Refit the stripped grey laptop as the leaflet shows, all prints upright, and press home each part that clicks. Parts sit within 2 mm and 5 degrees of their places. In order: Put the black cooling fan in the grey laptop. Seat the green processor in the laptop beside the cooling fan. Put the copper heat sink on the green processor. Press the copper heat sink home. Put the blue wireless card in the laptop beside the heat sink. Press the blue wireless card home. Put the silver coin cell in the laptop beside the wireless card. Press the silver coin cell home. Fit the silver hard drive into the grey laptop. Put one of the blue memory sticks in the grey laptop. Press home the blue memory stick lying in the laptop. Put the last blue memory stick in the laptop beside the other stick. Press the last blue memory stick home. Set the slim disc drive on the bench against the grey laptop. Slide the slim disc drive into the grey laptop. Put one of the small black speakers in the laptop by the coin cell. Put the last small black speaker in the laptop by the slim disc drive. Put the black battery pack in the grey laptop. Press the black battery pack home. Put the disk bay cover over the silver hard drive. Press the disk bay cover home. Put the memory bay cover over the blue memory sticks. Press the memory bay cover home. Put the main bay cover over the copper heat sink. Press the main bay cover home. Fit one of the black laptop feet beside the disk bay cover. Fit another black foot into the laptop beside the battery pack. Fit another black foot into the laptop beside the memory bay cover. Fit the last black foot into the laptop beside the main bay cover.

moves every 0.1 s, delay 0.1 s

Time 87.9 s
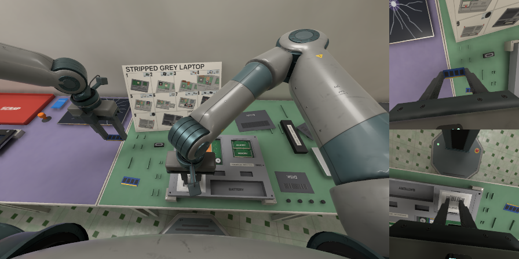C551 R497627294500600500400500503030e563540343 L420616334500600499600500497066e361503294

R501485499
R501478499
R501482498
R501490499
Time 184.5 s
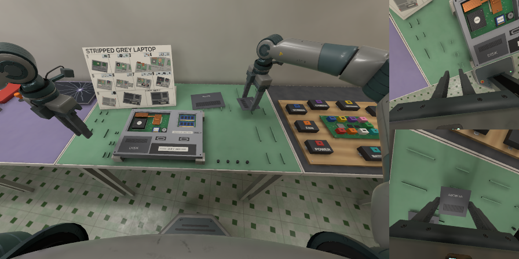C551 R565621391500600500510500401091e619545325 L397606330499600500596501474030e338546270

R431498476500545501500
R430498476500545501500e462495520
R430498476500545501500
R431498476500545501500
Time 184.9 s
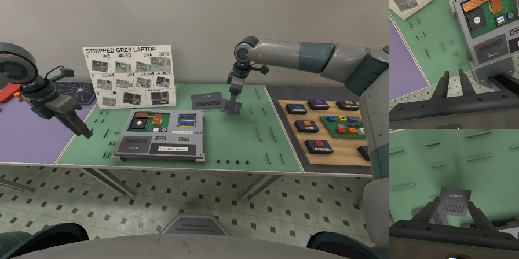C551 R542620384500600500459500409091e609543331 L397606330499600500596501474030e338546270

R431498475500545501500
R431498475500545501500
R431498476500545500500
R435498477500543500500
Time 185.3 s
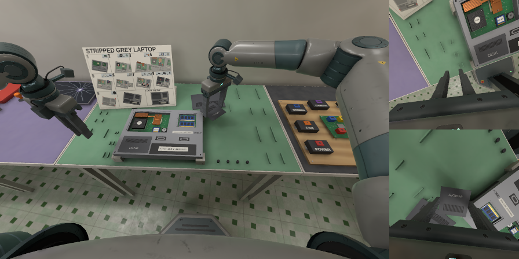C551 R518620375500600500419500442091e594541337 L397606330499600500596501474030e338546270

R441498479500539500500
R451499482500534501500e457496508
R460501485500527501500
R473505489500519501500
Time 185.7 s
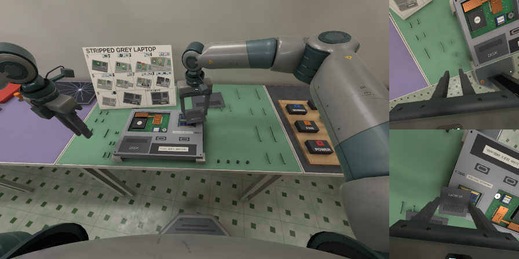C551 R498620368501600500401501485091e577540341 L397606330499600500596501474030e338546270

R484509493
R494508497500505501500
hold
hold
